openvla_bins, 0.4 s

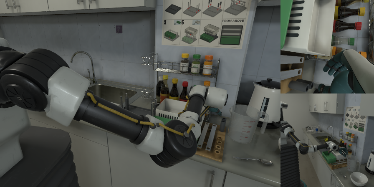R 365 86 852, 67 51 54, -38 -39 84, 29, tips 15 25 125, 21 69 125, 4 69 125, -12 69 121, -28 71 110. Base. Camera 1376, -1 -92 -38

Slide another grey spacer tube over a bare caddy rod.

142 149 128 133 128 125 79 128 128 128 128 128 128 128 128 128 128 128 128 128 128 128 128 128 128
